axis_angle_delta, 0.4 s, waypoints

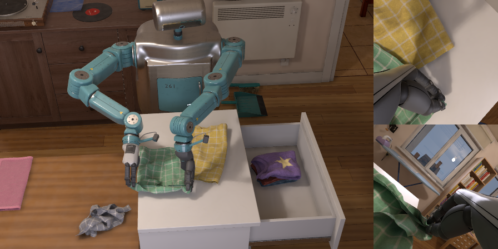R 709 -192 254, 46 -7 -88, 87 -12 47, 0, tips 15 38 125, 22 51 126, 5 50 126. L 739 10 246, 89 -7 -46, 45 -11 89, 0, tips 14 -39 125, 21 -49 125, 4 -48 126. Base. Camera 1986 -30 1600, -76 2 -65, 5 100 -2

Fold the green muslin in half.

right position: 0.0 -0.1 0.0; rotation: -0.99 -0.02 -0.10 0.1; gripper: 2.5; thumb: 0.0 -1.2 -0.2; index: -0.1 1.9 0.0; middle: 0.0 1.7 0.0
left position: 0.0 0.0 0.2; rotation: -0.11 -0.88 0.45 0.1; gripper: 2.4; thumb: 0.1 1.1 0.0; index: 0.0 -2.0 0.1; middle: 0.0 -1.8 0.0
